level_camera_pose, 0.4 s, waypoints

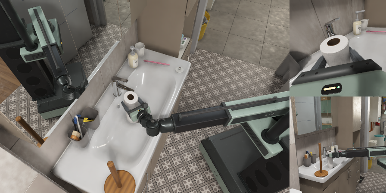R -95 1037 694, -49 29 82, 86 0 52, 76. Camera 1953, -1 82 57, 100 1 0
R476759424451529582586500552076

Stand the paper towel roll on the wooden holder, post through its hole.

R476735424451529582586500552073
